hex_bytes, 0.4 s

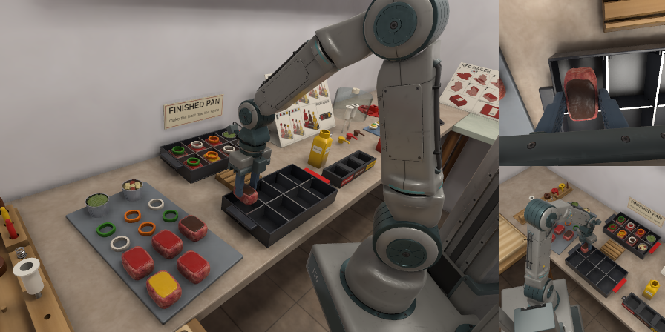R 49 490 667, 0 100 0, 72 0 69, 43. Base. Camera 578, 6 53 85, 99 -12 0

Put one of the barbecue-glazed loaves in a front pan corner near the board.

7FD8009D2800800800A40800800800
